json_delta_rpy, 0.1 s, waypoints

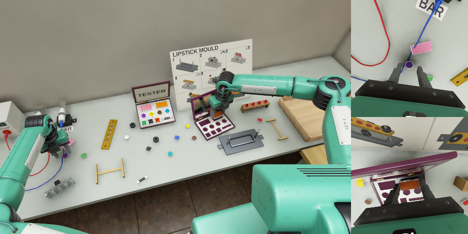R 654 -146 39, -1 1 -100, 22 -97 -2, 55. L 617 588 36, -1 0 -100, 22 -98 0, 43. Base. Camera 56 218 886, 59 -15 -80, -25 -97 0

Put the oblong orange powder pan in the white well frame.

{"right": {"position": {"x": -0.5, "y": -1.9, "z": -10.0}, "grip": 0.46}, "left": {"position": {"x": 0.0, "y": 0.0, "z": 0.1}, "rotation": {"roll": 0.4, "pitch": -0.1, "yaw": 0.2}}, "base": {"forward": -0.2, "left": 0.0, "turn_left": 0.0}}
